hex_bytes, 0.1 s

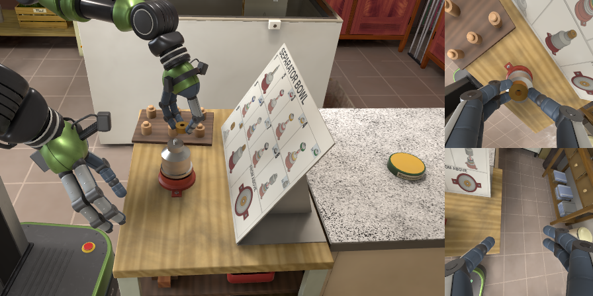R -148 444 420, 58 79 -20, 11 -32 -94, 79, tips 0 -49 145, 12 48 147, -12 47 147. L -70 505 731, 1 100 0, 75 0 -66, 22, tips 0 21 144, 12 -18 146, -12 -18 146. Base. Camera 651, 3 61 79, 100 -4 0

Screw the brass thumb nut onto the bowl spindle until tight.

8008008008008008005DF8008008008008008008008008007BD80B8057FC808809F01800800800800800800800800800800800800
